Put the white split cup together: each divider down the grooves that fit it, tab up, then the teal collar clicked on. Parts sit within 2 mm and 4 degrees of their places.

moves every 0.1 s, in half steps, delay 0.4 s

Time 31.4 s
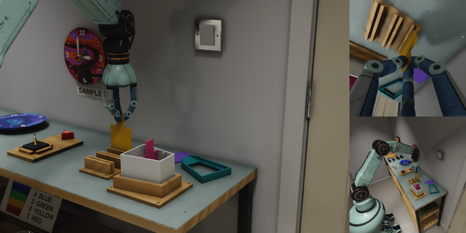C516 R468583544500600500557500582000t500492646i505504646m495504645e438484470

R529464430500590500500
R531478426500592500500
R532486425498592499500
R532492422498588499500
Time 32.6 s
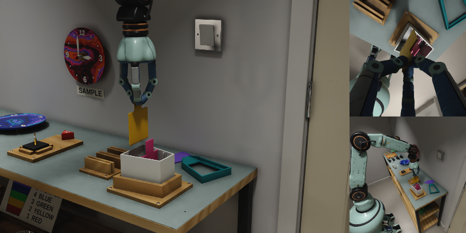C516 R484563505502600500584499445000t500492646i505504646m495504645e435464442

hold
R500508500
R500516500502502501500
R500520500
R500522500
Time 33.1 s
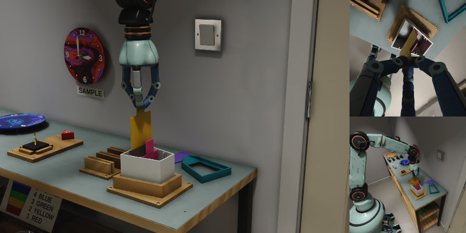C516 R485564502502600499583498444000t500492646i505504646m495504645e435463441

R500532500
R500542500
R500552500
R499558502
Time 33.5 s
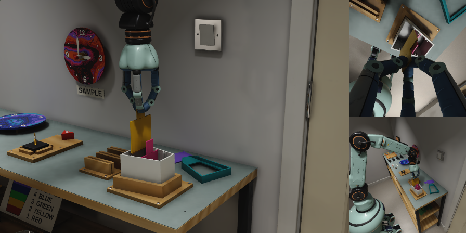C516 R485567502501600500582499443000t500492646i505504646m495504645e436464441

R499558502
R500552500
R501536498
R500522500
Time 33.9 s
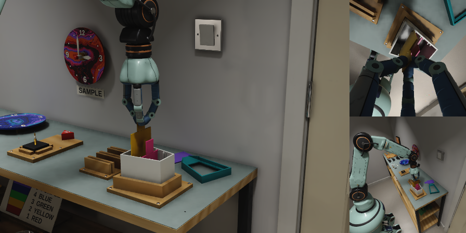C516 R485576502501600499582499443000t500492646i505504646m495504645e439466445

R500510500
hold
hold
Rt500518489i479487483m522486483
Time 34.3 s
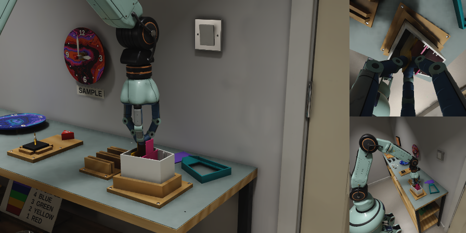C516 R485587502501600499582499443000t500492646i505504646m495504645e442469449

R500500500t500499500i499500500m501500500
R500498500t500498500i502501500m498501500
R500496500t500496500i503502500m497502500
R500484500t500491500i509505500m491504500
R500468500t500482499i515507500m486507500
R500454500t500487500
